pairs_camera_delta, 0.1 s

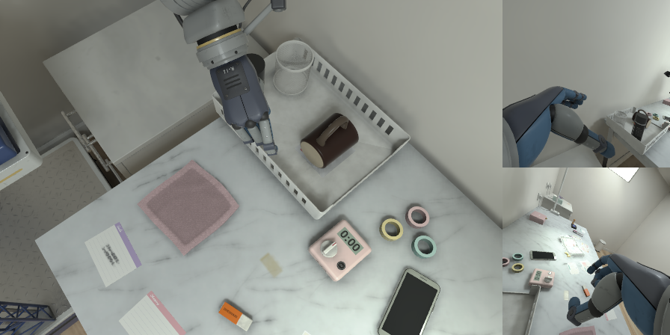R 26 -50 511, 36 47 81, 13 83 -54, 34, tips 13 7 94, 13 72 95, 5 37 62, -9 34 56. L -310 -496 651, 57 80 18, -82 58 3, 81, tips 13 10 103, 18 -89 104, 3 -89 105, -11 -90 102. Camera 1474, 0 -39 -92

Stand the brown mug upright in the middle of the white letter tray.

R: position x=+37 y=-18 z=+30 rotation rx=-0.5 ry=-9.0 rz=-3.2 grip=-4 thumb thumb_x=+0 thumb_y=+3 thumb_z=-3 index index_x=+0 index_y=-4 index_z=-3 middle middle_x=+0 middle_y=+0 middle_z=+1 ring ring_x=+0 ring_y=+0 ring_z=+0 | L: position x=+0 y=+0 z=+0 rotation rx=+0.0 ry=+0.1 rz=+0.0
